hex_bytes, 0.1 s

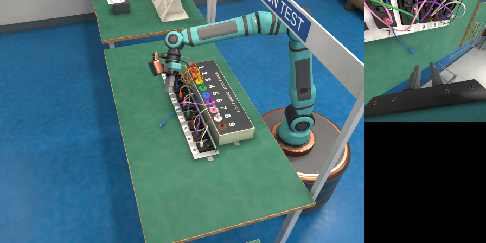R -64 996 1155, -13 73 -67, 45 -55 -70, 24. Base. Camera 1962, 0 72 69, 100 0 0

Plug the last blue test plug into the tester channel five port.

7F87E78B28A28A76C6C94800800800
